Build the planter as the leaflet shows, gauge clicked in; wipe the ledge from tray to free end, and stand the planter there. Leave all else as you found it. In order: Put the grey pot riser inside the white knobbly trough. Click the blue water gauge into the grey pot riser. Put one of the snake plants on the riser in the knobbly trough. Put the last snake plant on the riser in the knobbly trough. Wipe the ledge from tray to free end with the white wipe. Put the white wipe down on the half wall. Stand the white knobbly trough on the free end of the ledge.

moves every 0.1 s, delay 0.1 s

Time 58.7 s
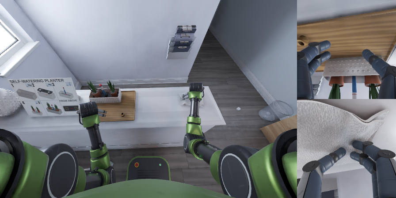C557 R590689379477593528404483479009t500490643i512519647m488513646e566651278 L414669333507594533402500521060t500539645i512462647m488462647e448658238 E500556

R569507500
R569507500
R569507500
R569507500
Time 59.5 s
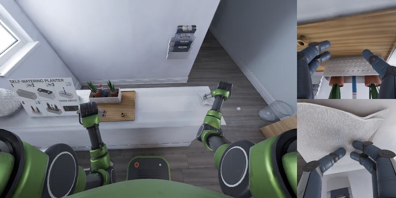C557 R634689378477593528404483479009t500490643i512519647m488513646e584643286 L414669333507594532402500521060t500539645i512462647m488462647e448658238 E500556

R517507488
hold
hold
hold
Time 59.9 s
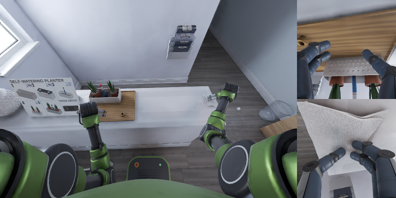C557 R638689376478593529404483480009t500490644i512519647m488513646e586643285 L414669333507594532402500521060t500539645i512462647m488462647e448658238 E500556

hold
hold
R500507514
R499507532500500500500
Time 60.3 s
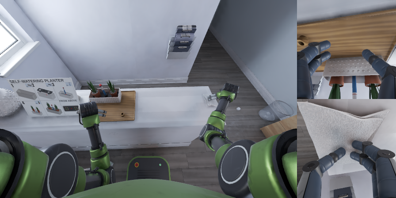C557 R638689376478593529403484480009t500490643i512519647m488513646e586643285 L414669333507594532402500521060t500539645i512462647m488462647e448658238 E500556

R498507552503501501500
R497507561505501503500
R496507560507501504500
R494507550507502504500
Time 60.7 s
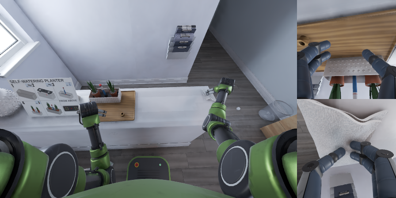C557 R638689396476591533404482480008t500489644i512515646m488513646e591631300 L414669333507594533402500521060t500539645i512462647m488462647e448658239 E500556

R482507521504501502500
R467507494499500499500
R449507483
R435507485
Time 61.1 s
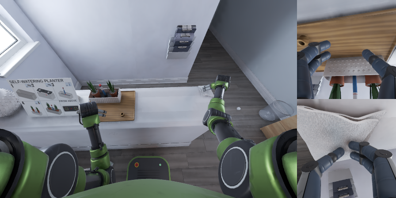C557 R631689401476590536404482480009t500487644i512512645m488513646e589629302 L414669333507594532402500521060t500539645i512462647m488462647e447658238 E500556

R429507490
R427507493
R428507495
R428507495
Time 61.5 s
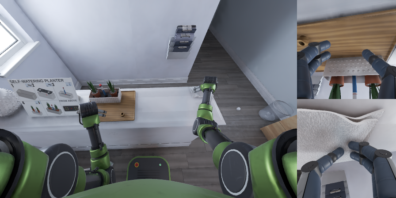C557 R606689398477591535403483480009t500487644i512512645m488513646e574642293 L414669333507594532402500521060t500539645i512462647m488462647e448658238 E500556

R428507495
R427507495
R427507495
R427507495
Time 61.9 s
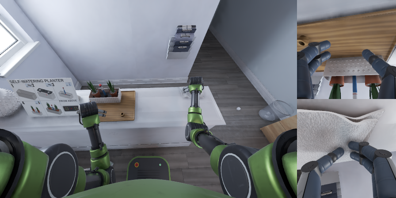C557 R581689397477591535404483480009t500487644i512512645m488513646e564646289 L414669333507594532402500521060t500539645i512462647m488462647e448658238 E500556

R428507495
R428507495
R429507495
R428507495
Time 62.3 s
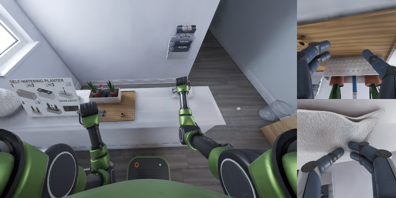C557 R560689396477591535404483480009t500487644i512512645m488513646e558647288 L414669333507594532402500521060t500539645i512462647m488462647e448658238 E500556

R428507495
R428507495
R428507495
R429507495
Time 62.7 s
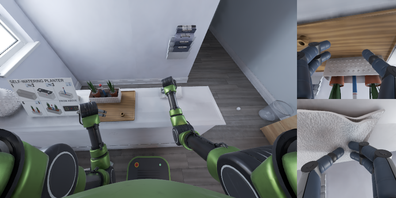C557 R536689396476591535404483480009t500487644i512512645m488513646e549646288 L414669333507594532402500521060t500539645i512462647m488462647e448658238 E500556

R429507494
R429507494
R428507494
R430506495
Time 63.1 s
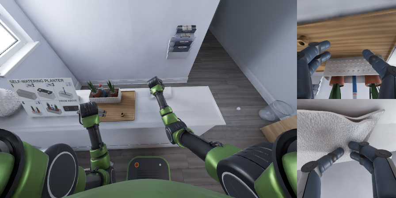C557 R512689395476591535404482480009t500487644i512512645m488513646e540644291 L414669333507594532402500521060t500539645i512462647m488462647e448658238 E500556

R437506495
R446506497
R458506509502500502500
R467506521504501503500
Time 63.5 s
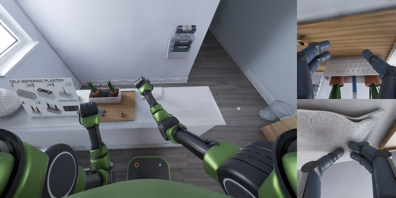C557 R492689394476591535404482480009t500487644i512512645m488513646e530638295 L414669333507594532402500521060t500539645i512462647m488462647e448658238 E500556

R472506523504501504500
R475506515
R483506495499499500500
R491506474496498498500
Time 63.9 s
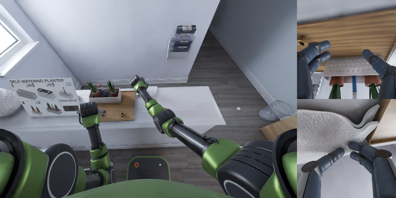C557 R481689401474588539404480480008t500487644i512512645m488513646e523630301 L414669333507594532402500521060t500539645i512462647m488462647e448658238 E500556

R497506453493498496500
R501506439491498495500
R503506432492499496500
R504506430494499497500
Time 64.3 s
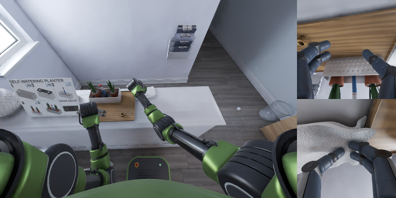C557 R481689386477592533404483480008t500488644i512512645m488513646e524636294 L414669333507594532402500521060t500539645i512462647m488462647e448658238 E500556

R504506429
R504506429
R503507429499500500500
R504507429500500501500
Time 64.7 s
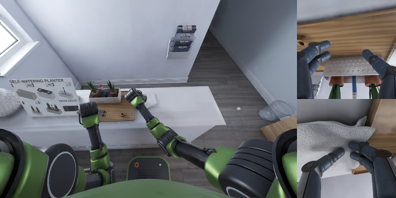C557 R482689360478593530403484480008t500488644i512512645m488513646e531649274 L414669333507594532402500521060t500539645i512462647m488462647e448658238 E500556

R504506429502501502500
R505506430504501503500
R504507436506501504500
R504507446506501504500
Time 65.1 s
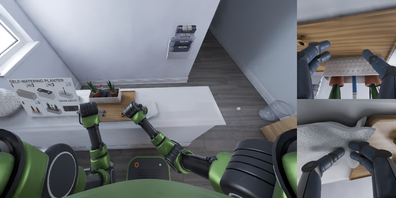C557 R482689340476590535404482480008t500488644i512512645m488513646e538655261 L414669333507594532402500521060t500539645i512462647m488462647e448658238 E500556

R503506464504501503500
hold
hold
hold
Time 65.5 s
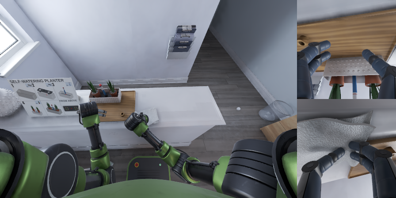C557 R483689329473587541404480480008t500488644i512512645m488513646e546657251 L414669333507594532402500521060t500539645i512462647m488462647e448658239 E500556

hold
R509506500
R518506505498499499500
R524506518495499497500
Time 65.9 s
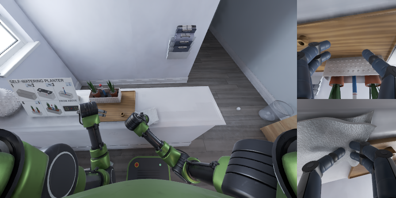C557 R484689329473587540404479480008t500490644i512515646m488513646e547657251 L414669333507594532402500521060t500539645i512462647m488462647e448658238 E500556

R526506529494499496500
R532506526495499496500
R540506516
R553506507
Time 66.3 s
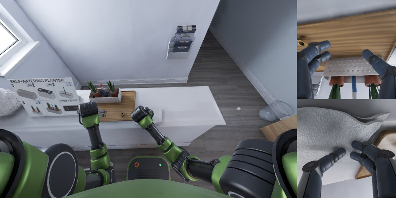C557 R495689338475590534404481479009t500490643i512519647m488513646e548657253 L414670333507594532402500521060t500539645i512462647m488462647e448658238 E500556

R564506502
R571506501
R572506500
R572506501
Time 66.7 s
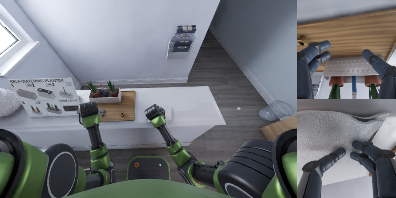C557 R514689339474590534404481479009t500490643i512519647m488513646e554658247 L414669333507594533402500521060t500539645i512462647m488462647e448658239 E500556

R572506501
R572506501
R572506501
R572506501
